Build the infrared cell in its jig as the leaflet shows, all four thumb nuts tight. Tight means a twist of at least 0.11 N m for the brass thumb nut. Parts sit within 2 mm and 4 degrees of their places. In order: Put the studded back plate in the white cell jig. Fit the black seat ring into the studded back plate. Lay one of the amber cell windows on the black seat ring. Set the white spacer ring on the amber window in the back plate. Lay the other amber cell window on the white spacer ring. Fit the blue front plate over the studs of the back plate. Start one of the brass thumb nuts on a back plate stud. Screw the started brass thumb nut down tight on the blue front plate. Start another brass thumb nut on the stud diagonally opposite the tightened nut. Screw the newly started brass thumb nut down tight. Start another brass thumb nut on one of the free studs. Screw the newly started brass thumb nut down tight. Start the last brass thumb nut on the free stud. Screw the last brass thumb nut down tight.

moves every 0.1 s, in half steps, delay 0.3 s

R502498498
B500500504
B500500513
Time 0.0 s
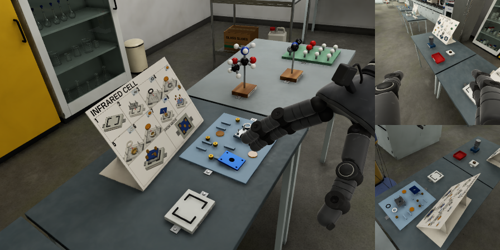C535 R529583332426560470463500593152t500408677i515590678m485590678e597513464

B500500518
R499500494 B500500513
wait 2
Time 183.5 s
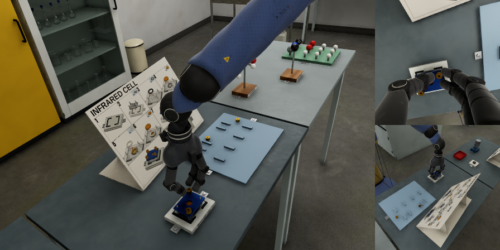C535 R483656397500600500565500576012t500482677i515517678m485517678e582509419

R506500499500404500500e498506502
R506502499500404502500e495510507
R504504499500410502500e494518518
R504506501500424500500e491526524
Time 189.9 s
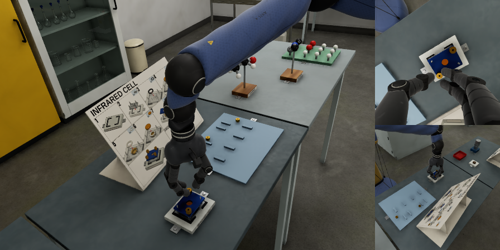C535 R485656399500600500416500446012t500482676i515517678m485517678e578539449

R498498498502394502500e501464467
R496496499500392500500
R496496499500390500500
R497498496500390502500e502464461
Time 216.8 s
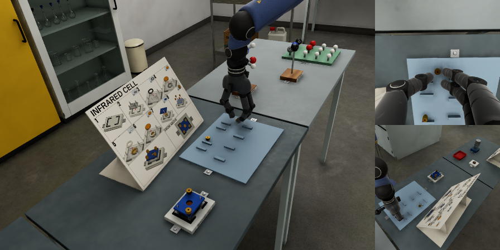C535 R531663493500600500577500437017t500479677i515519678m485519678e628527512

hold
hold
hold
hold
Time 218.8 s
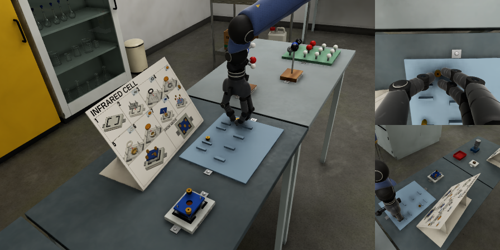C535 R531666493500600500577500437008t500483677i515517678m485510678e628532514

R501492496t500505498i500495498
R500484498m500499499
R500474498
R502466498t500503499
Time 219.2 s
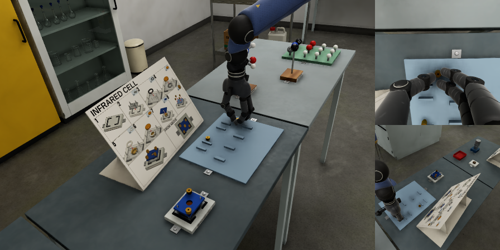C535 R531665493500600500577500437004t500486676i515516678m485508677e628532514

R502462498
R500468498
R502480498
R502490498
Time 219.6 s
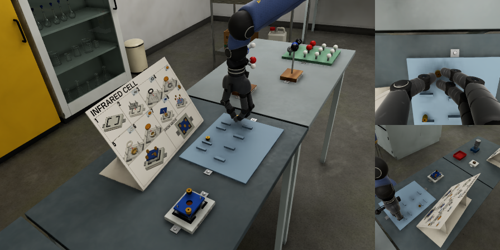C535 R531660493500600500577500437003t500486676i515516678m485507676e630529514

hold
hold
hold
R501492494503494505500
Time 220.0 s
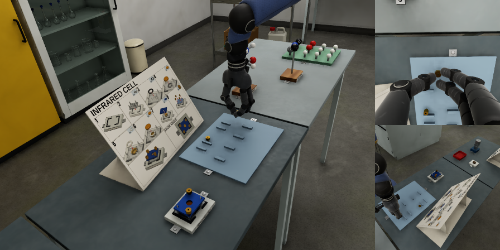C535 R531657493500600500577500437003t500486676i515516678m485507676e630527513

R500486490507486515500
R498474480518470527500
R491462469529454539500e555464519
R483456446536440546500e548462512
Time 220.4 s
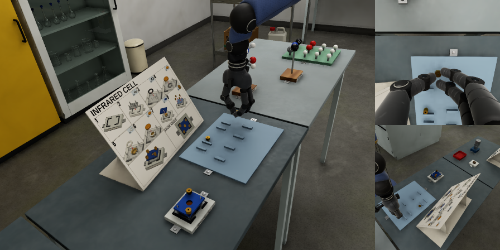C535 R530656492497600501579503439003t500486676i515516678m485507676e631527514

R475456430542434546500e539500522
R463460412546432541500e511516514
R456468399546434535500e482508494
R447476386541436520500e453494469
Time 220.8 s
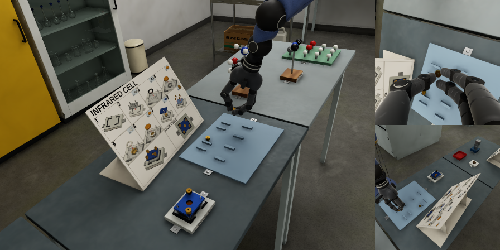C535 R526647482461590517589542483003t500486676i515516678m485507676e642520518

R444488381536438505500e435490452
R440494380534438497500e426486442
R440496380534438495500e425486434
R442496381534440495500e426488430
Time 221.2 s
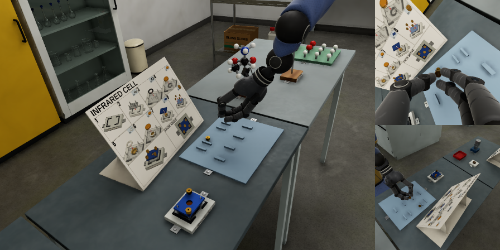C535 R515643460439577518576551539003t500486676i515516678m485507676e632518511

R443496383536440496500i500494498e429490427
R442496381536440498500e431490423
R442498381536440498500e432490418
R443498383536440498500e434490412
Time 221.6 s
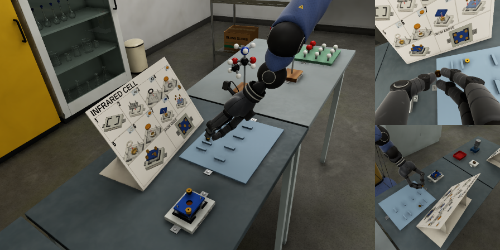C535 R503642438436576511555535576003t500486676i515516678m485507676e620514499

R443498385536442498500e440490410
R447498393537440490500e445486403
R451498402537440480500e447502415
R456506417535438464500e445544442
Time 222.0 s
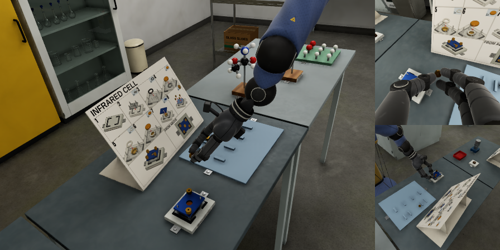C535 R489643409435576502510506599003t500486676i515516678m485507676e602510474

R462518436532438450500e437574444
R471524459527442445500e435560416
R482526471523444446500e436550391
R490526480516454452500e442544379
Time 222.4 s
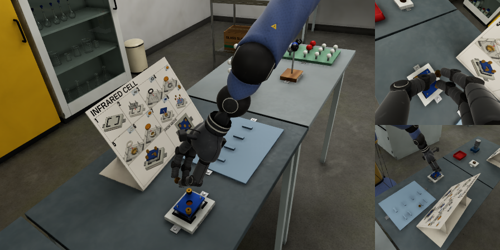C535 R480644393451587497469485594003t500486676i515515678m485507676e593512461

R495530487509468457500e449544376
R497520495506482470500
R500510498503494485500
R502504502
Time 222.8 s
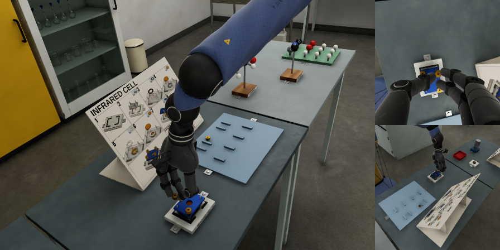C535 R477652387492600499430495571003t500486676i515515678m485507676e578524434

hold
hold
hold
hold
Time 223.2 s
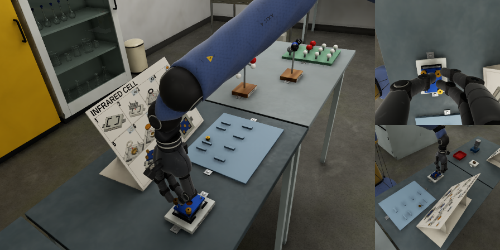C535 R477654387499600500428499569003t500486676i515515678m485507676e576527427

hold
R502498500
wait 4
R502498500
R504498501
hold
hold
hold
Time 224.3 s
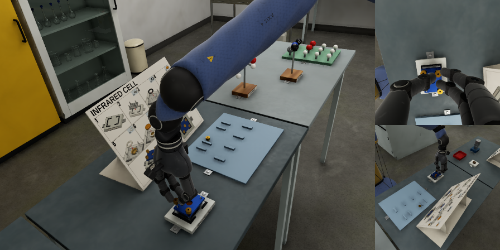C535 R477654387499600500428499569003t500486676i515515678m485507676e576527427

R502498500
R502502500
R502506500
R502510502500498498500
R500512502
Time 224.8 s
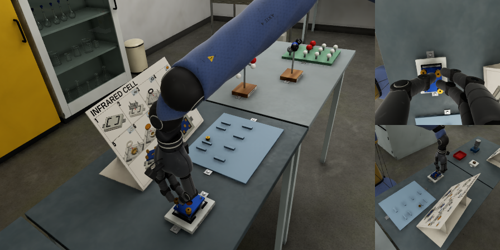C535 R478654387499600500428499569003t500486676i515515678m485507676e576527428

R502510500500500500500
R502506498
R502502500
hold
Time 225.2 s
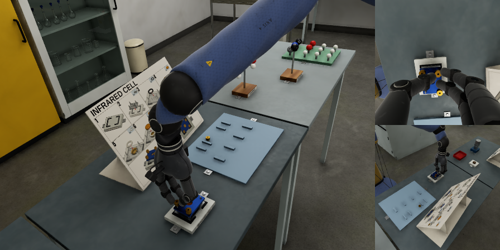C535 R477657388500600500428500569003t500486676i515515678m485507676e575529427

hold
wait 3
R504498499500522500500
R505498497500548500500
R505500495500578500500
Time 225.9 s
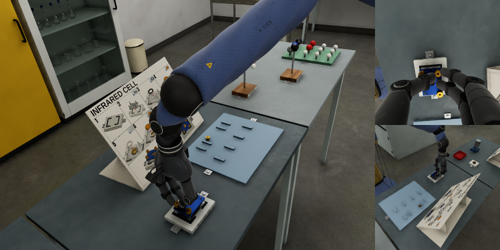C535 R477658388500600500428500569003t500486676i515515678m485507676e575529427

R505500493500600500500
R504498491500608500500
R502498491500610500500
R500498492498608500500
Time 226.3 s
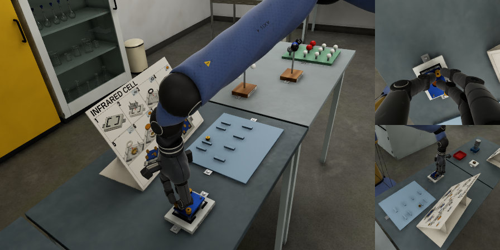C535 R478658387499600500473500596003t500485676i515515678m485507676e574535431

R498498492498606500500
R498500492500606500500
R497500495500606500500
R495500495500606500500
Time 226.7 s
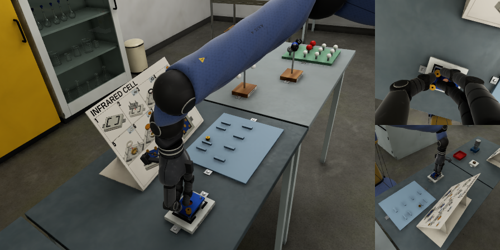C535 R478658385499600500543501591003t500485676i515514678m485507676e573542434

R495502495500606500500i500498499m500496499
R495504495500606500500
R493502497500606500500
R496500499500602500500
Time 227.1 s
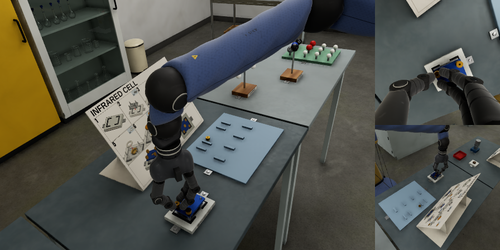C535 R476657384499600500597501524003t500484677i515513677m485508676e572552435

R496500501498598500500
R496500503498596500500e496516491
R496500503500596500500t500503499i500496499m500500501e497504486
R496500503500596500500e497502486
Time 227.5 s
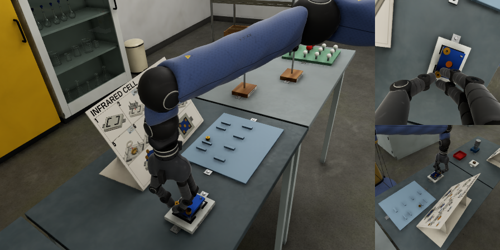C535 R475657384499600500586501449002t500486676i515514677m485506676e571559434

R499500504500596500500e498506492
R499500506500596500500e499506494
R499500506500596502500e500506500
R501500506500596502500e500504502
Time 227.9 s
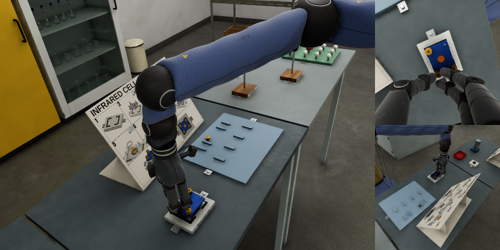C535 R474657386500600500531500405002t500486676i515514677m485507677e571559433

R502500508498596500500e501504504
R504500507498594500500e501502506
R504500507500592500500e501508504
R505500505500592500500e500504502
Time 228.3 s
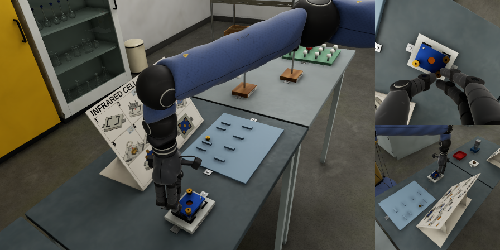C535 R474658387500600500469500405002t500486676i515515677m485507677e571559434

R507500505500592500500e501504504
R509500502500592502500e502502508
R509500502500592502500e498504502
R509498502500588500500e500498500
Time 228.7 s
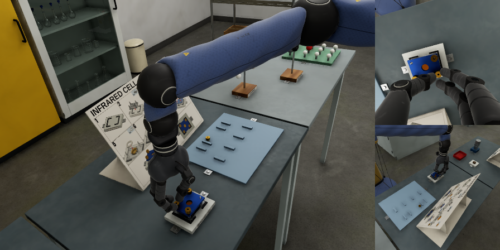C535 R475658388500600500411500454002t500486676i515515678m485507677e571558437

R509500502500580500500e502484500
R506500501500562500500e501478494
R504498501500534500500
hold
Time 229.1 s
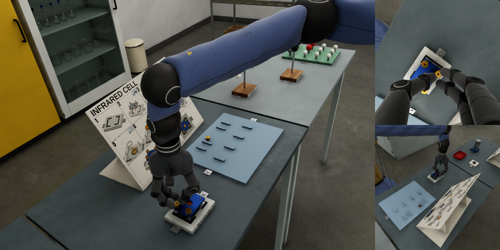C535 R476658388500600500401500511002t500486676i515515678m485507677e572558438

hold
Re501490494
R502498502500494500500t500501500i500498499
R504492497500480500500t500499500i500501500
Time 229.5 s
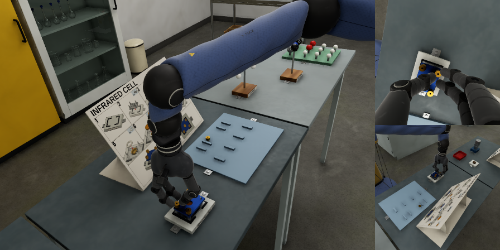C535 R477658388500600500406500533002t500486676i515515678m485507677e572555438

R505490495500462500500t500498500i500502500m500502500
R505490493500432500500t500497500i500502500m500503500e501472485
R502490491502406500500t500498500m500503500
R501492494502394502500
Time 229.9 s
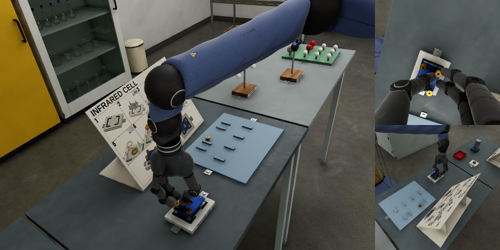C535 R477657387500600500403500524004t500485676i515517678m485507677e572552438

R500496498500394500500i500499500m500506501
R499496504500394500500t500499500i500498500m500506501e502468481
R498498502500394500500m500506501
R498496502500392502500
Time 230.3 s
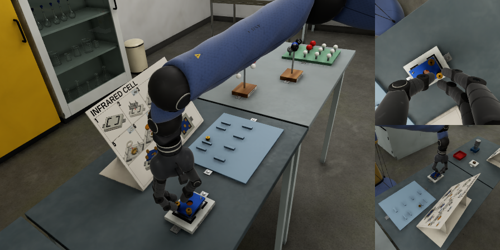C535 R477656387499600501410500456008t500483676i515518678m485510677e573545435

R498496500500390502500e502464471
R498496500502388500500
R497496496502386500500
R497498496500386500500
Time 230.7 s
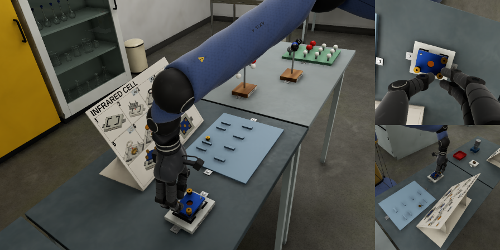C535 R476656387500600500479500402011t500482676i515517678m485516678e574535430

R497498496500384502500e506464462
R499496496500388502500
R501496496500402500500
R501498496500412500500
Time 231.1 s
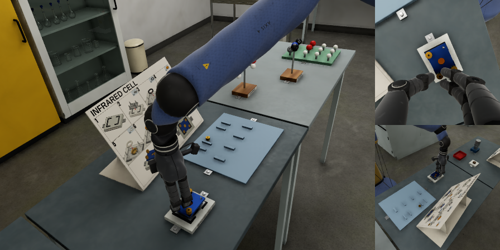C535 R475656387500600500552500414012t500482676i515517678m485516678e575528424

R500498498500416502500e500492480
R501498496500418502500e498502492
R501496496500418500500e496512501
R504496497500418500500e496510501
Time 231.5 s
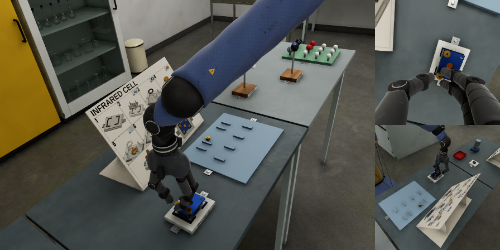C535 R475656386500600500596500471012t500482676i515517678m485516678e577521416

R504496497500416500500e496510501
R503496495500416502500e494512501
R503498495500418502500e494512501
R504498497500418500500e497508496
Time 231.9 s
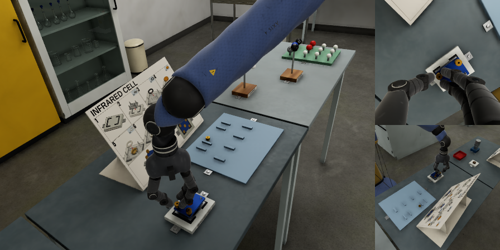C535 R475656386500600500595500532012t500482676i515517678m485516678e577520415

R505498497502416500500e497508495
R504496497502416500500e497508495
R504496497500416500500e496508499
R502498500500418500500e496510503
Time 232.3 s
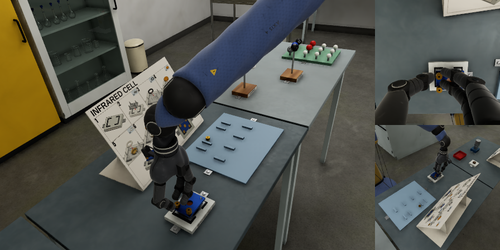C535 R475656385500600500558500582012t500482676i515517678m485516678e577520416

R502500500500418500500e496512503
R504500499500416500500e498508498
R504500499500418500500e495516507
R502502500500420502500e491526514
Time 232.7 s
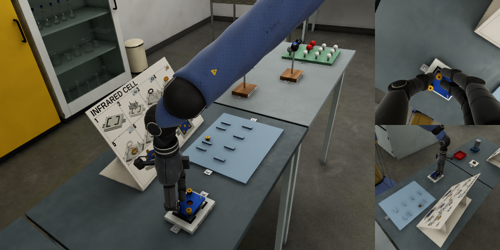C535 R475656385500600500499500600012t500482676i515516678m485516678e577520416

R502506502502430500500e491530514
R502504502502450500500
R502500502500472500500
R504496499500488500500
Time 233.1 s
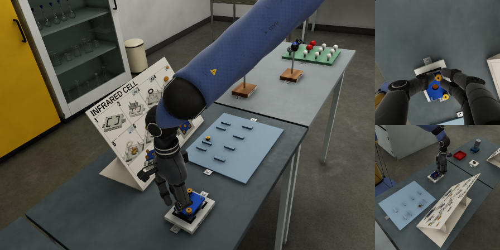C535 R476657385499600500442500581012t500482676i515516678m485516678e577522417

hold
hold
hold
hold
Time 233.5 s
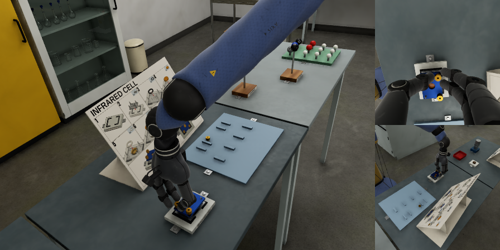C535 R476658385500600500428500569012t500482676i515516678m485516678e576522418

Rt500504500i500495500m500495500
R504498497
R505498497500504500500t500499500i500495500m500495500
R506498499500510500500t500498500i500495500m500499500
R504498499500532500500i500495500
R502498498500558500500t500501500i500500499m500497499e492534520
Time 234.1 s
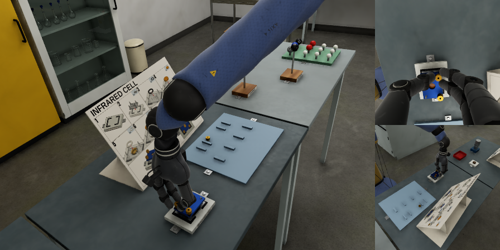C535 R476658385500600500429500570006t500484677i515512678m485514679e576522418

R499498496500582500500t500504499i500499499m500495498e489554533
R500498498500600500500t500506498i500498498m500494498
R500498498500608500500i500498499
R500498498500608500500
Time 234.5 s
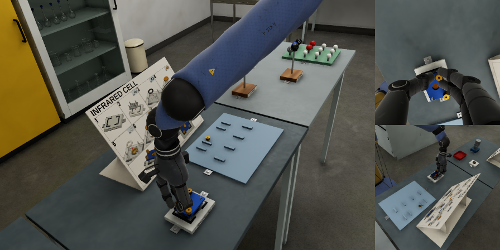C535 R476658385500600500461500592005t500483676i515510677m485513679e575528423

R498498498500608500500
R498498500500610500500
R498498502500610500500
R498498502500608500500m500495498
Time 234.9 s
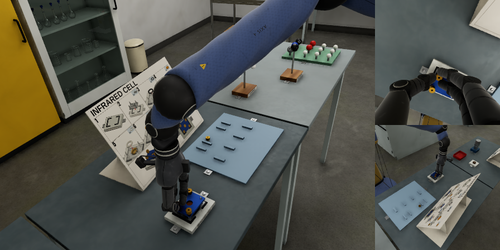C535 R475658385500600500531500595001t500486675i515508677m485512678e574535427

R498498502500606500500
R500498502500604500500
R503498504500604500500
R503498504500604500500
